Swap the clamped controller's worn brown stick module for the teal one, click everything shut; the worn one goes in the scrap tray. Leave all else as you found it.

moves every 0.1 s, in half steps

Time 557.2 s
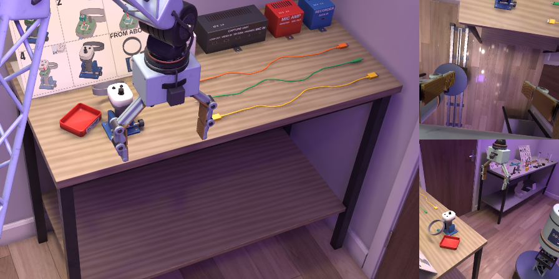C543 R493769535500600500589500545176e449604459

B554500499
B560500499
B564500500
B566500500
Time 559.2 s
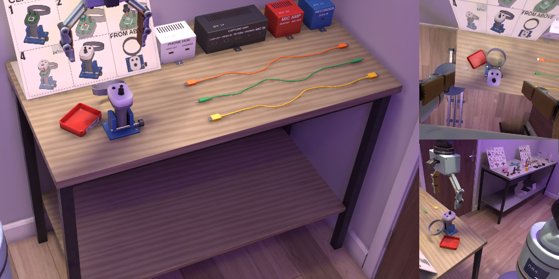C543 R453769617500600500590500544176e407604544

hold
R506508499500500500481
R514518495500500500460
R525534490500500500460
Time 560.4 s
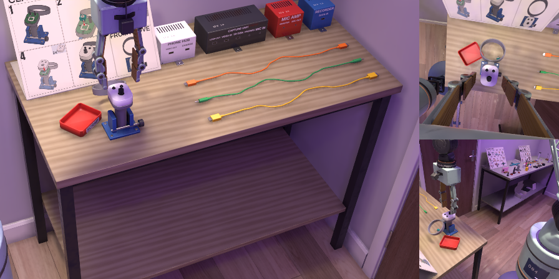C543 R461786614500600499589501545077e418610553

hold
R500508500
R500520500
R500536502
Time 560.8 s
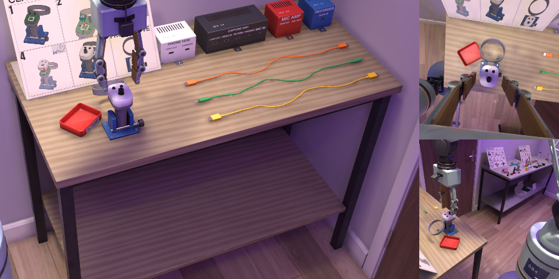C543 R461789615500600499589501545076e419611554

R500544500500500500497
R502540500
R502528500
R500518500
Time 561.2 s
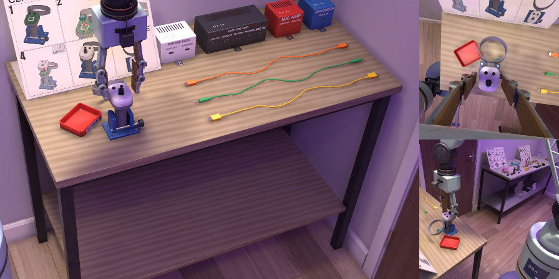C543 R461796615500600499589501545074e422615559

R500514500
R500508500
hold
hold
R500498500502500500460
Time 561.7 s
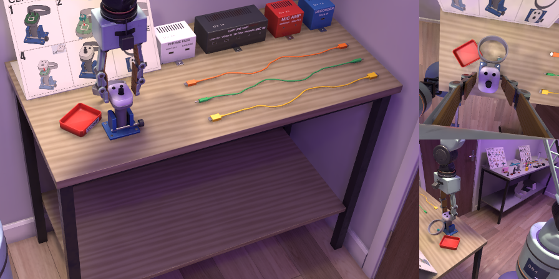C543 R461798615500600499589501545074e423616560

R500500500502500500460
R500500500500502500460
R500500500500500500460
R500500500500500500490
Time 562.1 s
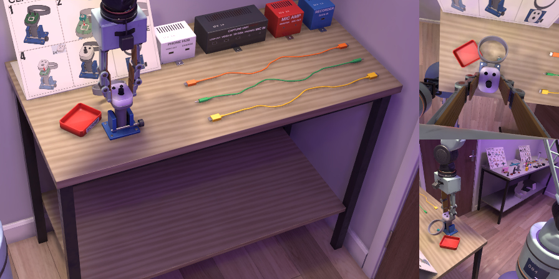C543 R461797615500600500589500545056e423615560

R500500500500500500490
R500500500500500498490
hold
hold
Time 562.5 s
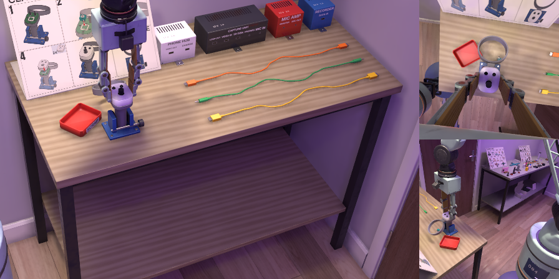C543 R461797615500600500589500545056e423615560

hold
hold
R500494500
R500484500
R500466500500500500500
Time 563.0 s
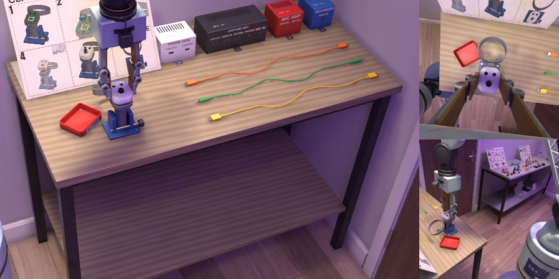C543 R461795614500600500590500545056e422615559

R504452500
R524438502
R552438507
R581464510
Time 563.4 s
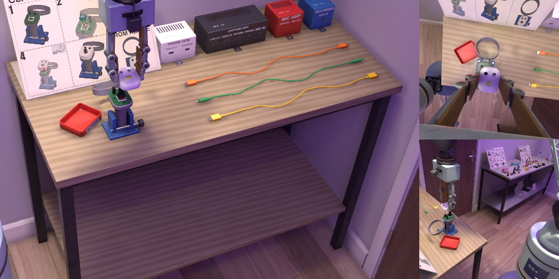C543 R466784615500600501589500545056e420611552

R603492514
R613516515
R609530512
R589558510
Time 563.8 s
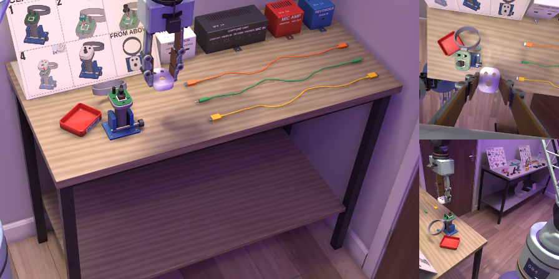C543 R488785618497600499589503545056e434618556

R564586506
R534606503
R512612499
R500612500
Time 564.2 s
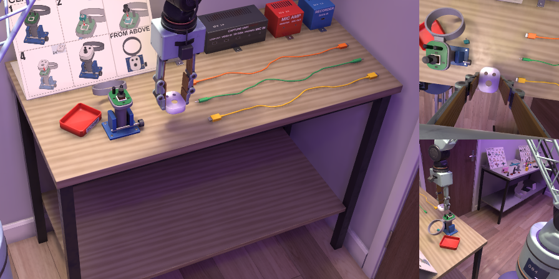C543 R497808619499600499589502545056e446630565

R500606500
R500584500
R498560498
R498536498
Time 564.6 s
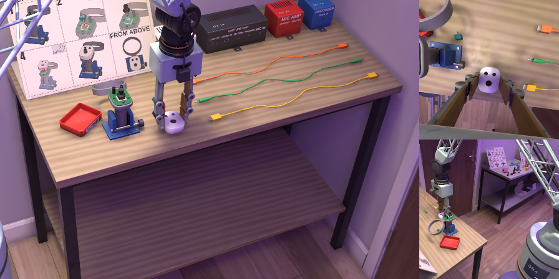C543 R497823619499600499589501545056e453639573

R500520500
R500510500
hold
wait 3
R500500500500500500516
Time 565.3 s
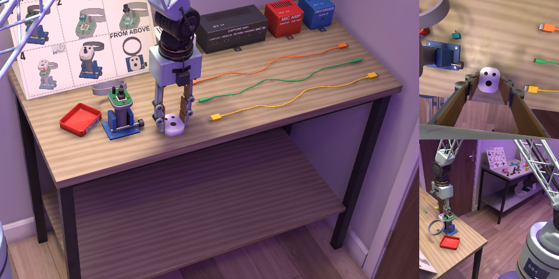C543 R497826619500600500589500545056e454641574

hold
hold
hold
hold
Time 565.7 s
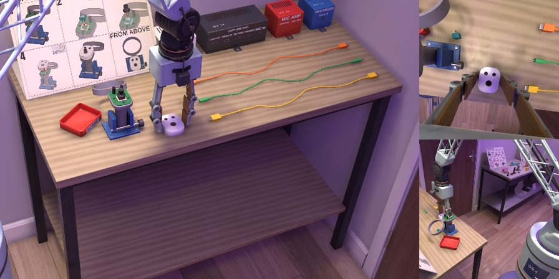C543 R497826619500600500589500545072e454641574

hold
R500494500
R500484500
R500464500
R500440500
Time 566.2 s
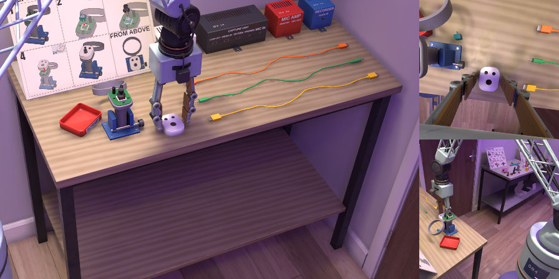C543 R497824619500600500589500545072e453639572

R500418500500500500490
R500404500
R500398500498500500479
R496396500
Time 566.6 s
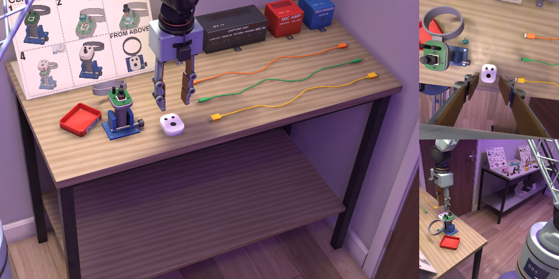C543 R497803619501600501589499545052e444627564

R482402496498500502487
R461412492
R437434490500500502493
R413462486
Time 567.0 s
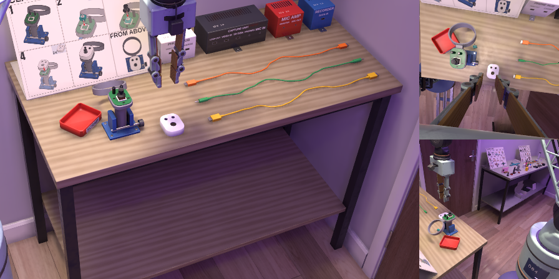C543 R489785617501600501590499545034e433617554

R401486483498500502496
R397496482
R407508485
R425528487
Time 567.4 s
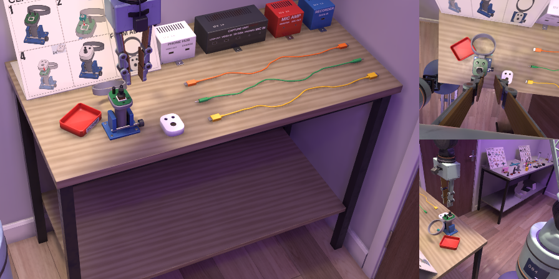C543 R468783614502600501590498544030e420610551

R451542491
R476544496
R496534500500500504497
R500524500
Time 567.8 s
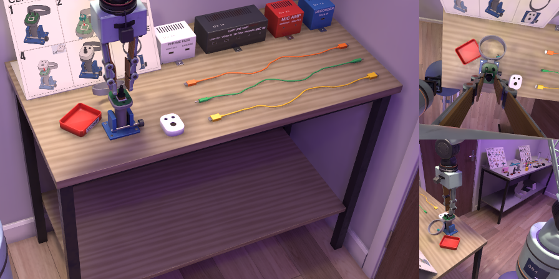C543 R462791613501600500590499545030e420612555

R500514500
hold
hold
hold
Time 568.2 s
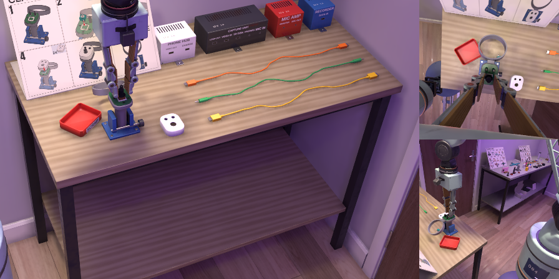C543 R462793613500600500590500545027e422613556

R500500500500500500473
hold
hold
hold
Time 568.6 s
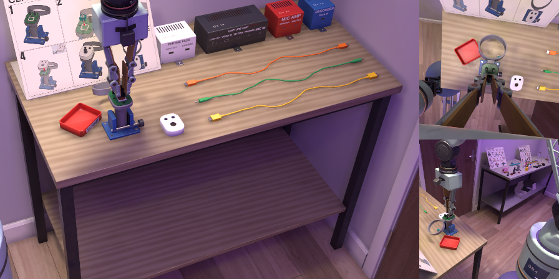C543 R462793613500600500590500545013e422613556

hold
hold
R500492500
R500484500
R500474500
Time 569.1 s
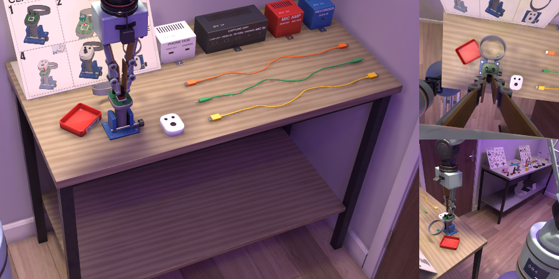C543 R462791613500600500590500545013e421612555

R502472496
R518472480
R536478461
R551500447
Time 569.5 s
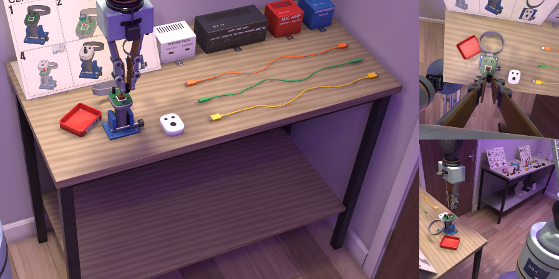C543 R467785607500600501589500545013e420610549

R554530443
R538568459
R518592480
R504602496
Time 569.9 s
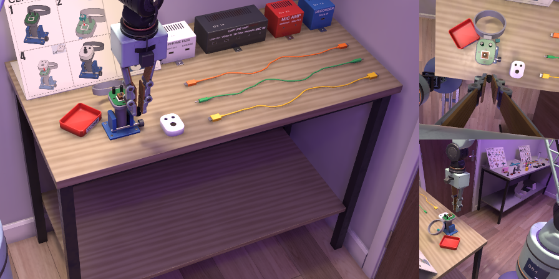C543 R474801600499600500590501544013e431615551

R500602500
R496596502
R498588502
R498566502
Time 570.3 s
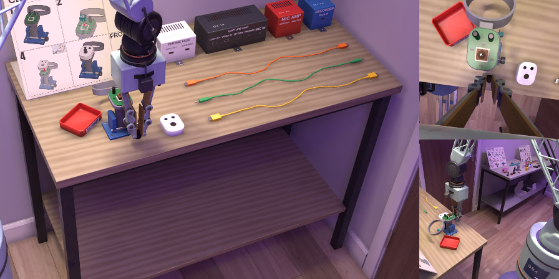C543 R474818600499600499590501544013e442626564

R498544500
R498526500
R500518500
R500510500
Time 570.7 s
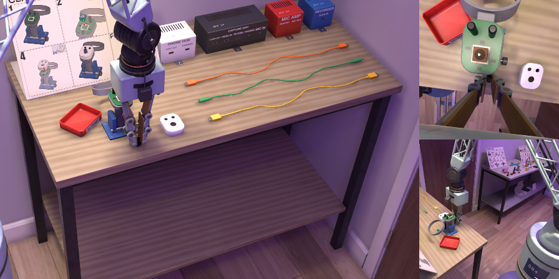C543 R474825600500600500590500545013e445631568

hold
hold
R500500500500500500515
hold
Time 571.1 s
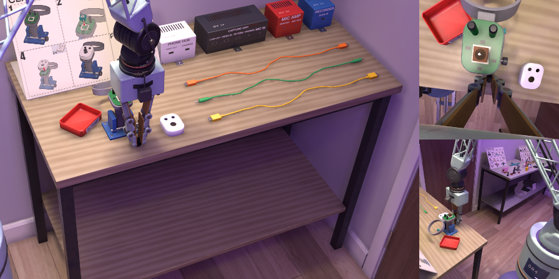C543 R474826600500600500590500545014e445631568

hold
hold
hold
hold
R500494500
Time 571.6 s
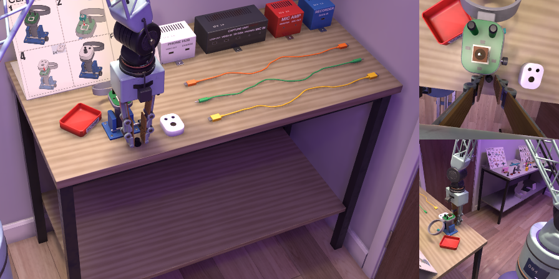C543 R474826600500600500590500545029e445631568

R500482500
R500458500
R500434500
R500412500
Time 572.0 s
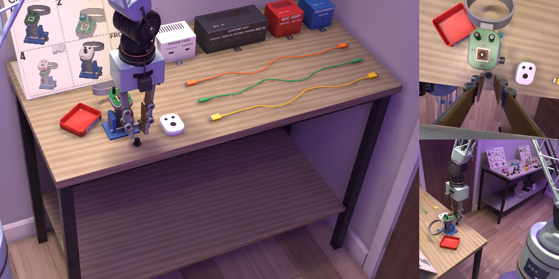C543 R474815600501600500590499545028e441625563

R498400500
R498392500
R498390502
R486406519
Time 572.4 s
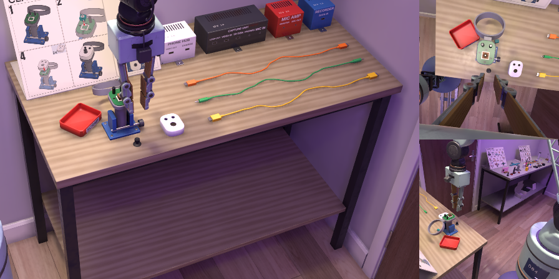C543 R473792601501600501590499545029e428613550

R462432543
R446474557
R446518557
R462546543
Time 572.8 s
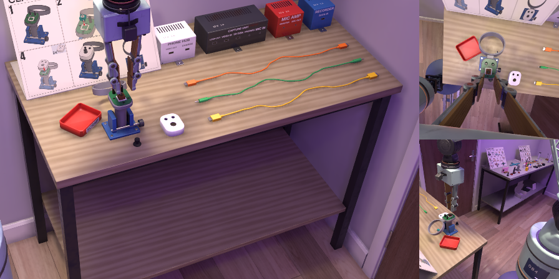C543 R463789611501600499590499545029e420610551

R482550520
R496538504
R500528500
R498516500
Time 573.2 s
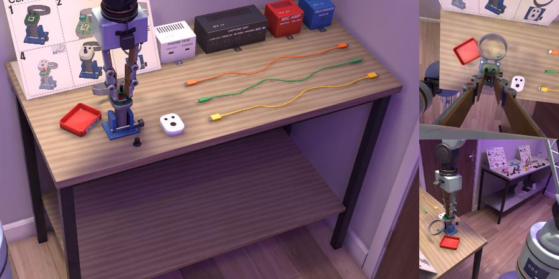C543 R462796613500600499590500545028e423614558

hold
hold
hold
R500500500500500500472
hold
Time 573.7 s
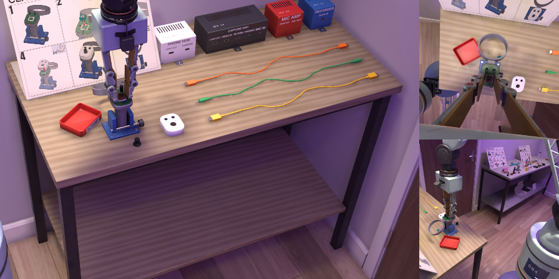C543 R462797613500600500589500545029e423615558

hold
hold
hold
hold
hold
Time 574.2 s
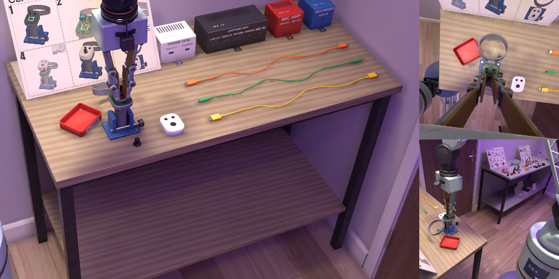C543 R462797613500600500589500545016e423615558

hold
R500494500
R500486500
R500472500
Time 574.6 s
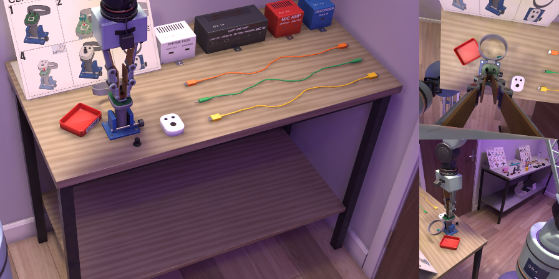C543 R462795613500600500589500545016e422614557

R498458500500504500500
R484452502500520502500
R467458505500538502500
R453478508498552500500
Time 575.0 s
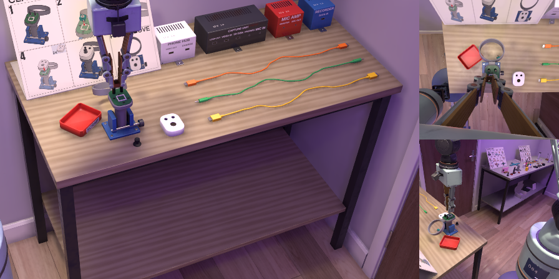C543 R457786613500600500597500526016e417609552

R445494509498560500500
R443506511500564502500
R443506511502566502500
R443504509502568502500
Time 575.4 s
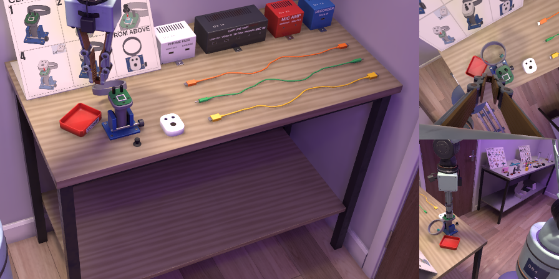C543 R445786615501600500598499478016e410608553

R443508509502566504500
R445526509502564504500
R449550509500558504500
R465580505500540502500
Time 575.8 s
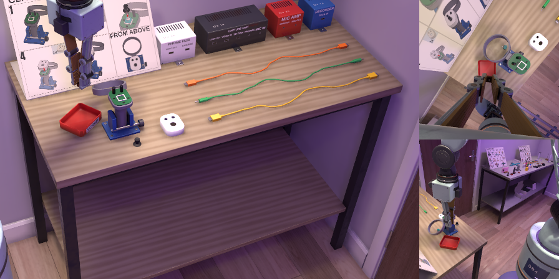C543 R434794617501600499579499438016e406609558

R484596502502520502500
R496598502
R500586500
R502562500
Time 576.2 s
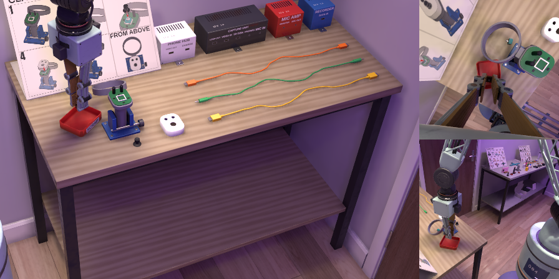C543 R433814617499600499575500434016e412620573

R500538500
R500514498
R500504498
hold
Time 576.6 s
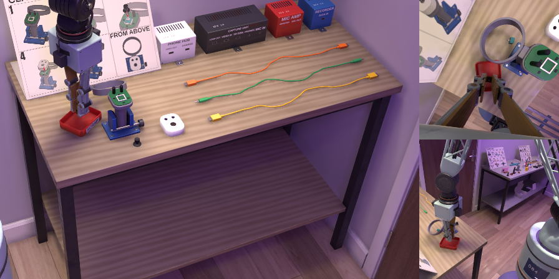C543 R433817617500600500575500434016e414623577

hold
R500512502
R500524502
R502534502
